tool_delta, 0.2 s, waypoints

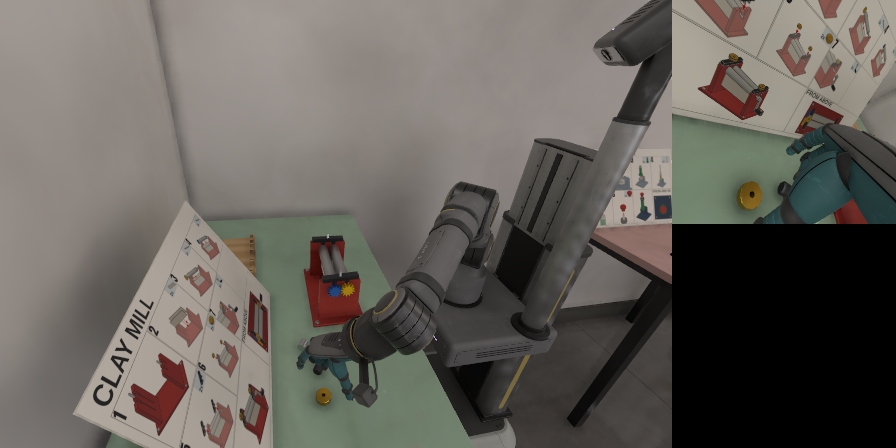R 4 478 330, 0 100 0, -85 0 53, 60, tips 12 -10 103, 13 88 104, 5 37 63. Base. Camera 536, 2 48 88, 100 -5 0

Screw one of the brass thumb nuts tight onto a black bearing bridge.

R501499502500500500495t500506501i499493501m500500500 B500500500
